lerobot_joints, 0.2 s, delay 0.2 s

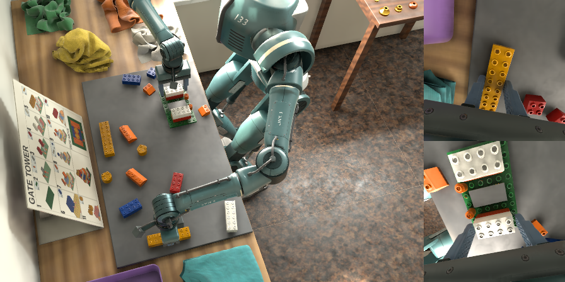R joints 87 16 -102 116 -98 80 16, 316 -4 54, 0 0 -100, 100 -9 0, 74. L joints 73 60 -81 66 84 -81 -2, 510 482 33, -1 1 -100, -14 -99 -1, 34. Torso joints 342. Base. Camera 626 932 1373, -23 -45 -86, -92 38 5
{"right_j1.pos": 87.0, "right_j2.pos": 16.5, "right_j3.pos": -101.8, "right_j4.pos": 116.3, "right_j5.pos": -98.4, "right_j6.pos": 79.9, "right_j7.pos": 15.8, "right_grip.pos": 67, "left_j1.pos": 72.9, "left_j2.pos": 60.1, "left_j3.pos": -81.3, "left_j4.pos": 65.8, "left_j5.pos": 84.1, "left_j6.pos": -81.4, "left_j7.pos": -2.5, "left_grip.pos": 31, "t1.pos": 342.1, "forward.pos": 0.0, "left.pos": 0.0, "turn_left.pos": 0.0}

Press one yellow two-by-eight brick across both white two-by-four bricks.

{"right_j1.pos": 87.5, "right_j2.pos": 16.4, "right_j3.pos": -101.4, "right_j4.pos": 116.5, "right_j5.pos": -97.7, "right_j6.pos": 80.2, "right_j7.pos": 15.9, "right_grip.pos": 67, "left_j1.pos": 73.3, "left_j2.pos": 60.4, "left_j3.pos": -81.1, "left_j4.pos": 66.4, "left_j5.pos": 84.0, "left_j6.pos": -81.9, "left_j7.pos": -2.1, "left_grip.pos": 0, "t1.pos": 342.3, "forward.pos": -0.1, "left.pos": -0.1, "turn_left.pos": 0.0}
